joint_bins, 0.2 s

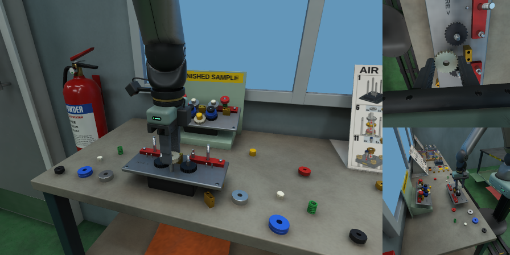R joints 7 25 15 118 -10 38 -76, 483 39 99, 1 0 -100, 100 -1 1, 39. Torso joints 505. Base. Camera 92 -137 345, 87 29 -39, 31 -95 -1

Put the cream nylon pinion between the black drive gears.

126 133 127 129 126 122 130 82 128 128 128 128
